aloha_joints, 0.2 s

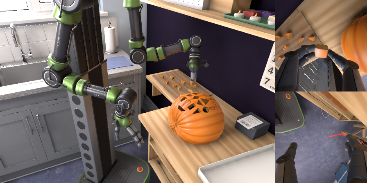R joints -7 -31 117 5 -107 16, 258 -203 67, 30 -6 -95, 94 -14 31, 126, tips 0 -75 146, 12 74 147, -12 74 147. L joints 25 -3 111 35 -110 85, 428 333 173, 6 14 -99, 17 -98 -13, 28, tips 0 23 145, 12 -22 146, -12 -22 146. Torso joints 815. Base. Camera 626 -830 778, -39 76 -52, 90 45 -1
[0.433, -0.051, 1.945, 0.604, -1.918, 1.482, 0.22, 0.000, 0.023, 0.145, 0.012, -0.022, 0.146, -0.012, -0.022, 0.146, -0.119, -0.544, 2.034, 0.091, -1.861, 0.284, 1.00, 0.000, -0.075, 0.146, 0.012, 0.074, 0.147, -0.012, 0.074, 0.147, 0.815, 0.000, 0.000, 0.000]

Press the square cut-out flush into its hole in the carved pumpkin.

[0.373, -0.016, 2.003, 0.797, -1.845, 1.934, 0.10, 0.000, 0.014, 0.142, 0.012, -0.015, 0.144, -0.012, -0.016, 0.145, -0.118, -0.544, 2.034, 0.091, -1.861, 0.284, 1.00, 0.000, -0.075, 0.146, 0.012, 0.074, 0.147, -0.012, 0.074, 0.147, 0.815, 0.000, 0.000, 0.000]
